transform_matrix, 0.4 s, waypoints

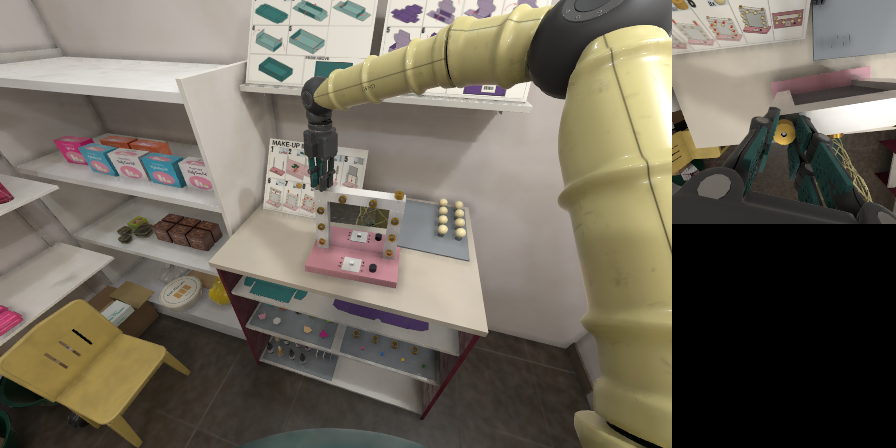R 814 83 288, -1 1 -100, -60 -80 0, 22. Base. Camera 136 4 677, 78 4 -63, 5 -100 0
matrix: 0.800 -0.599 -0.006 0.814 -0.599 -0.800 0.008 0.083 -0.009 -0.003 -1.000 0.288; gripper: 0.022
base: 0.000 0.000 0.000

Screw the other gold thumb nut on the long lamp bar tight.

matrix: 0.031 -0.999 -0.007 0.814 -1.000 -0.031 0.000 0.083 -0.001 0.007 -1.000 0.288; gripper: 0.020
base: 0.000 0.000 0.001
